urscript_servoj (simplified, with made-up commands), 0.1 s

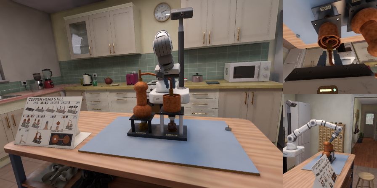R joints -9 49 57 9 107 -165, 619 119 284, -57 7 -82, -12 -99 0, 23. Torso joints 583. Base. Camera 1360 196 402, -93 -30 -20, -29 95 -7
servoj([-0.1499, 0.8586, 0.9996, 0.1603, 1.8696, -2.8740])
rq_move(202)
set_torso([0.583])
set_base([0.000, 0.000, 0.0000])

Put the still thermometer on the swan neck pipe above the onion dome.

servoj([-0.1494, 0.8613, 0.9918, 0.1600, 1.8741, -2.8734])
